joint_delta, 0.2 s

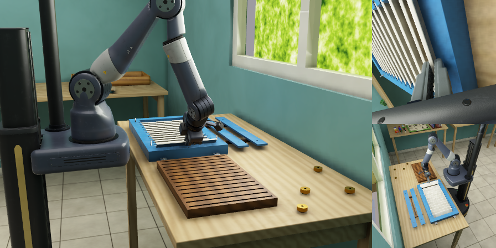R joints 22 50 108 52 57 -65, 395 21 33, 1 71 -71, -1 -71 -71, 5. Torso joints 524. Base. Camera 5 -1312 448, 27 93 -24, 96 -28 0

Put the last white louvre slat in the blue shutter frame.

R501500500500500500515 B500500500
